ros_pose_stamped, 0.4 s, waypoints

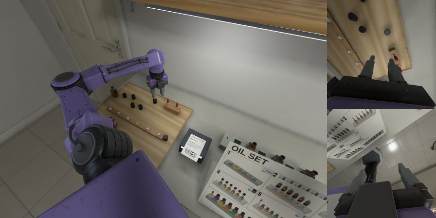R 310 -280 1242, 0 0 -100, 0 -100 0, 94. L 400 516 1010, 0 0 -100, 98 -19 0, 39. Base. Head 53 50. Camera 96 61 1537, 39 51 -77, 80 -60 0
right_pose: {position: {x: 0.3100, y: -0.2800, z: 1.2420}, orientation: {x: -1.000, y: 0.000, z: 0.000, w: 0.000}}
right_gripper: {position: 0.0940}
left_pose: {position: {x: 0.3997, y: 0.5155, z: 1.0096}, orientation: {x: 0.770, y: 0.638, z: -0.001, w: 0.002}}
left_gripper: {position: 0.0391}
base: {forward: 0.0000, left: 0.0000, turn_left: 0.000}
head: {pan: 0.926, tilt: 0.872}

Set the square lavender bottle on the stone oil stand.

right_pose: {position: {x: 0.3100, y: -0.2797, z: 1.2421}, orientation: {x: -1.000, y: 0.000, z: 0.000, w: 0.000}}
left_pose: {position: {x: 0.3626, y: 0.5375, z: 1.0081}, orientation: {x: 0.739, y: 0.674, z: -0.002, w: 0.002}}
base: {forward: 0.0000, left: 0.0000, turn_left: -0.001}
head: {pan: 0.925, tilt: 0.872}
